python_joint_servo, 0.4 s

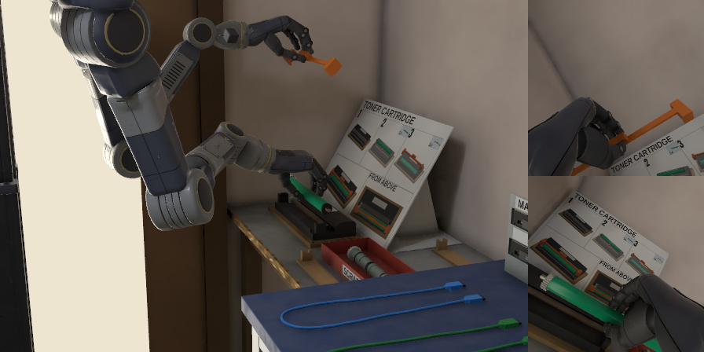R joints -24 25 -37 72 -43 -58 77, 535 122 114, 44 12 -89, 89 -1 45, 19, tips 16 28 125, 22 62 126, 4 63 125, -13 63 122, -27 59 109. L joints 14 20 -5 122 16 -56 -5, 562 218 406, 76 -9 -64, -65 0 -76, 7, tips 15 -35 124, 20 -57 126, 4 -58 125, -13 -58 122, -28 -54 109. Torso joints 673. Base. Camera -38 -1297 557, 30 92 -26, 95 -32 -1
right.servo_j([-0.414, 0.438, -0.646, 1.252, -0.744, -1.016, 1.343])
right.gripper.move(0.019)
right.move_thumb(0.016, 0.028, 0.125)
right.move_index(0.022, 0.062, 0.126)
right.move_middle(0.004, 0.063, 0.125)
right.move_ring(-0.013, 0.063, 0.122)
right.move_little(-0.027, 0.059, 0.109)
left.servo_j([0.243, 0.347, -0.091, 2.129, 0.282, -0.969, -0.088])
left.gripper.move(0.007)
left.move_thumb(0.015, -0.035, 0.124)
left.move_index(0.020, -0.057, 0.126)
left.move_middle(0.004, -0.058, 0.125)
left.move_ring(-0.013, -0.058, 0.122)
left.move_little(-0.028, -0.054, 0.109)
torso.move(0.673)
base.move(0.000, 0.000, 0.000)

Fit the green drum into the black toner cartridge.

right.servo_j([-0.628, 0.771, -0.547, 0.840, -0.383, -1.043, 1.301])
right.gripper.move(0.004)
right.move_thumb(0.016, 0.038, 0.122)
right.move_index(0.021, 0.055, 0.124)
right.move_middle(0.004, 0.060, 0.124)
left.servo_j([0.243, 0.347, -0.091, 2.132, 0.283, -0.970, -0.088])
left.gripper.move(0.000)
left.move_thumb(0.015, -0.054, 0.117)
left.move_index(0.020, -0.043, 0.121)
left.move_middle(0.004, -0.055, 0.124)
left.move_ring(-0.012, -0.057, 0.122)
